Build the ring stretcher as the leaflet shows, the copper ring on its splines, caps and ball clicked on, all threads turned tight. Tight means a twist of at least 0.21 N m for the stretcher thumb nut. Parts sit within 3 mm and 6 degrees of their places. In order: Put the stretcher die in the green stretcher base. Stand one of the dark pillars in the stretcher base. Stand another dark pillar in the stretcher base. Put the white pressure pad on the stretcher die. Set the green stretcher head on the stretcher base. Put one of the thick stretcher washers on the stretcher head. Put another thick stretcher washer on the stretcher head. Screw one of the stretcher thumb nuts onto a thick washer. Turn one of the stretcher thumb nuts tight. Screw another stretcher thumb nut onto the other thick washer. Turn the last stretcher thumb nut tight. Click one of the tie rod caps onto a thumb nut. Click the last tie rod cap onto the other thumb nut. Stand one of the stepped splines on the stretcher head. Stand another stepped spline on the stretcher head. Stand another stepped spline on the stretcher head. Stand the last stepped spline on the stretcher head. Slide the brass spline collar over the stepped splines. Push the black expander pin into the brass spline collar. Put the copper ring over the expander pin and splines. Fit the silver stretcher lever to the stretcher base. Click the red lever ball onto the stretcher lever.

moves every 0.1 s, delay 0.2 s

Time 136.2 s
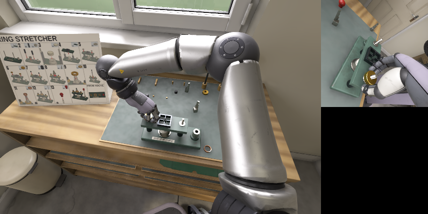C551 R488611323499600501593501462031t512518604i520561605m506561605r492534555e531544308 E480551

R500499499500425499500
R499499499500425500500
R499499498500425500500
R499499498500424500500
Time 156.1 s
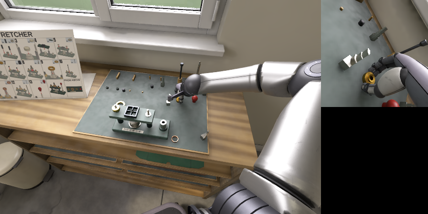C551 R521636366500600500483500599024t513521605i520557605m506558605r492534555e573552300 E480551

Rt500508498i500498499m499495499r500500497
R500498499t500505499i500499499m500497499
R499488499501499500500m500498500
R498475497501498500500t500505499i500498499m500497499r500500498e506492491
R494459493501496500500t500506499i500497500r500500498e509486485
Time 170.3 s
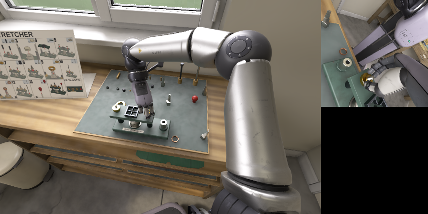C551 R488610328500600502513501401014t512527603i520553605m505554605r492535550e536544309 E480551

R499502500499577501500e567516484
R499502500499577501500
R499503500499576502500
R499503500499576502500
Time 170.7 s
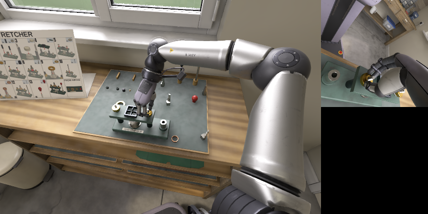C551 R488610328501600501436502423014t511527603i520553605m505554604r492535550e557552308 E480551

R499502500499563503500
R499502500499542503500
hold
hold
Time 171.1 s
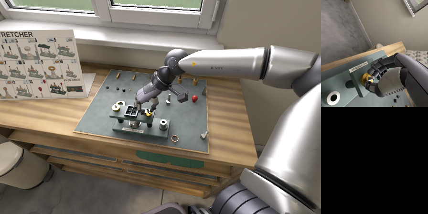C551 R488610328501600500400501493014t511527603i520553605m505555605r492535550e573548298 E480551

Rt502505499i499498500m500496499
hold
Rt502507498i499497499m500495498r500501498
Rt501504499i500499499m500498499r500500499
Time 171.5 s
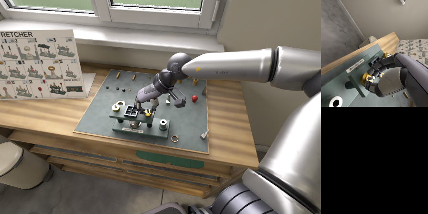C551 R488609328500600500400500500014t511527603i519552605m505554605r492535550e574547296 E480551

R499503500500499500500t500501500i500501500m500501500r500500501
R499503500500498499500t500498500i501502500m500502500r500499501
R499503500500497500500t500497500i500504500m500503500r500500501
R499503500500485500500t500495500i500505500m500505500
R499503500500465500500t500495501i500506501
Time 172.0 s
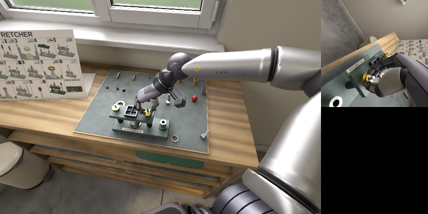C551 R488610328500600500400500499015t511527603i519552604m505555604r492535550e573547296 E480551

R499502501500445500500t500494501
R499502501500432500500t500493501
R499502501499426501500
R498500500498424502500t499495501
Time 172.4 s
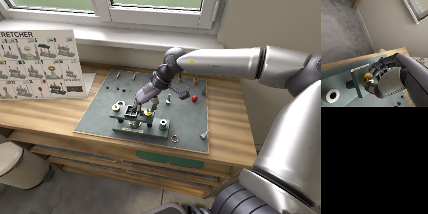C551 R488610328502600500407502463022t513525603i520558605m505560604r492535550e571550301 E480551

R498498499498424502500t499500500
R498498498498424501500t500502500
R498499499499424500500
R499499499499425500500t501500500i500501500r500499502
